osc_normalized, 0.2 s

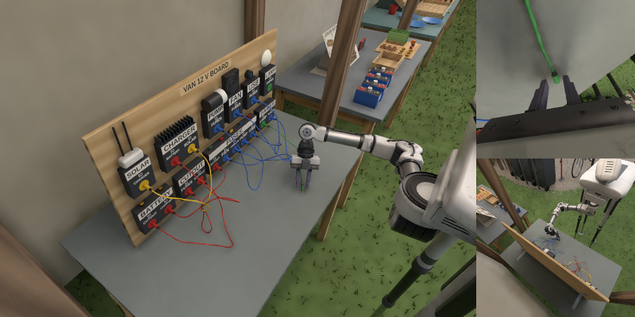R 617 -165 26, -26 43 -87, -86 -52 1, 29. Base. Camera 328 646 946, 45 -58 -68, -80 -60 -1

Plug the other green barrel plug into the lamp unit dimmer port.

[-0.003, 0.008, -0.046, 0.000, 0.000, 0.000, 1.00, 0.000, 0.000, 0.000]
